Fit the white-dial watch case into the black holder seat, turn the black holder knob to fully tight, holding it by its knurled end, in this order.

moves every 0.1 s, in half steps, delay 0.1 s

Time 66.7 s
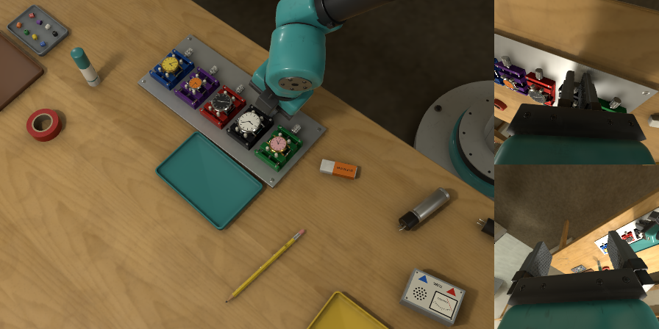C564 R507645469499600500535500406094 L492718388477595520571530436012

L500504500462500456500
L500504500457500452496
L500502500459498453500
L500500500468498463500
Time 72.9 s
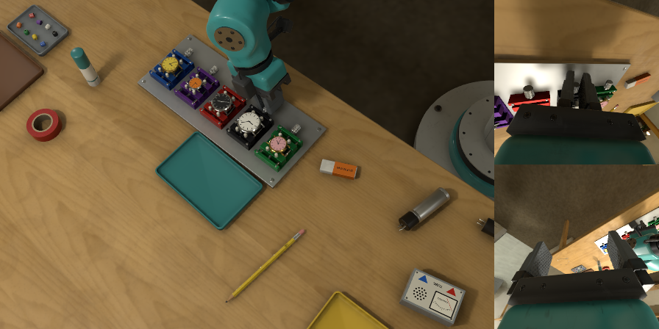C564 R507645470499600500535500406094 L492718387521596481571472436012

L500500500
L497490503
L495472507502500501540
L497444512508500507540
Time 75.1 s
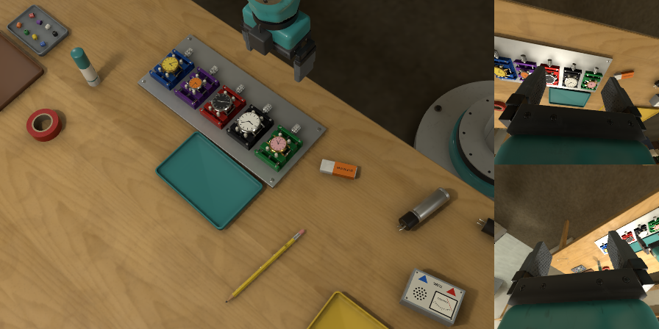C564 R507645470499600500535500406094 L497690393500600500574500433094

hold
hold
hold
hold
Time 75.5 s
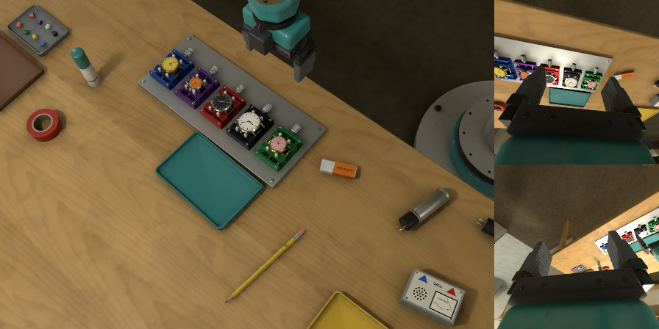C564 R507645470499600500535500406094 L497690393500600500574500433094

done
